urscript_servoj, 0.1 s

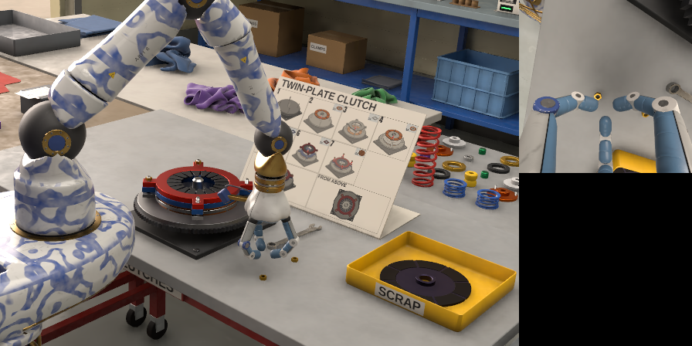R joints 29 38 -1 116 3 26 -28, 415 -196 46, -1 2 -100, 100 -7 -1, 25, tips 0 -20 132, 17 10 132, -18 10 133. Torso joints 594. Base. Camera -734 -1134 822, 71 60 -37, 66 -75 6
servoj([0.4975, 0.6713, -0.0163, 2.0307, 0.0482, 0.4532, -0.4839])
rq_move(211)
set_thumb([0.000, -0.020, 0.132])
set_index([0.017, 0.010, 0.132])
set_middle([-0.018, 0.010, 0.133])
set_torso([0.594])
set_base([0.000, 0.000, 0.0000])

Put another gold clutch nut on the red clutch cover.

servoj([0.5353, 0.6904, -0.0039, 2.0312, 0.0201, 0.4241, -0.5511])
rq_move(210)
set_index([0.018, 0.010, 0.133])
